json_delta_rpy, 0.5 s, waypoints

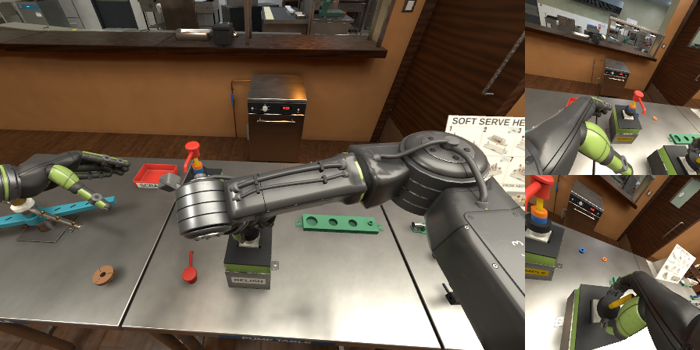R 367 97 1024, 2 1 -100, 92 -39 2, 38, tips 15 19 124, 24 72 126, 6 72 125, -10 42 56, -22 42 51. L 363 375 1115, 25 -73 -64, -94 -33 0, 96, tips 15 12 123, 21 -106 124, 4 -106 125, -13 -107 122, -28 -104 102. Base. Head 11 43. Camera 103 19 1435, 72 13 -68, 18 -98 0

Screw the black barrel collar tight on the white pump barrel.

{"right": {"position": {"x": -0.7, "y": -0.1, "z": -0.1}, "rotation": {"roll": -0.2, "pitch": 0.5, "yaw": -7.0}, "grip": 0.24, "thumb": {"thumb_x": 1.9, "thumb_y": 12.1, "thumb_z": -2.0}, "index": {"index_x": -1.0, "index_y": -7.0, "index_z": -2.0}, "middle": {"middle_x": 0.0, "middle_y": -4.9, "middle_z": -1.9}, "ring": {"ring_x": -0.1, "ring_y": 0.3, "ring_z": -0.3}, "little": {"little_x": 0.4, "little_y": 0.0, "little_z": -0.1}}, "left": {"position": {"x": 0.0, "y": -0.7, "z": 0.4}}, "base": {"forward": -0.1, "left": -0.1, "turn_left": 0.0}}
